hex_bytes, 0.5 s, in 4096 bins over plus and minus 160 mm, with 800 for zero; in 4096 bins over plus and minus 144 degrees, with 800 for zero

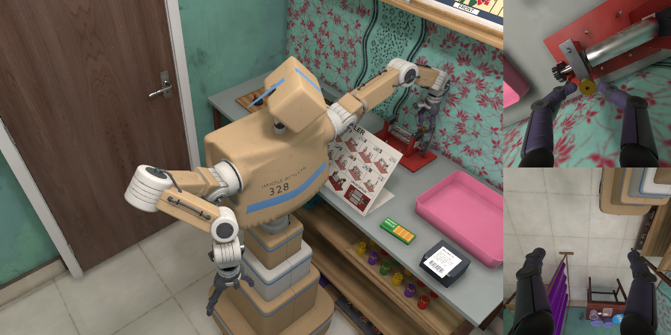R -77 1116 618, 0 100 0, 80 0 60, 126, tips 0 -74 146, 0 74 147. L 751 1183 1478, 0 100 -1, -21 1 98, 31, tips 0 24 146, 0 -24 146. Base. Camera 1345, -1 69 72, 100 2 0

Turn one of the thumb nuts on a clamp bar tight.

8008008008008008000008008008008008008008017FE7FE800802815D828007CD80280083D801800800800
